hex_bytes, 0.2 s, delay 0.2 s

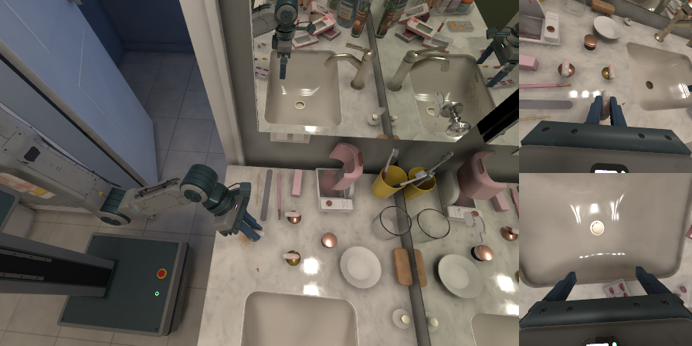R -21 685 -209, 0 100 0, -9 0 -100, 110. L -31 670 166, 58 73 -35, -24 -26 -93, 15. Camera 755, -3 89 45, 100 3 0

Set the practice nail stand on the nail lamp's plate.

80080080080080080000096564F8A19088836D6EA1
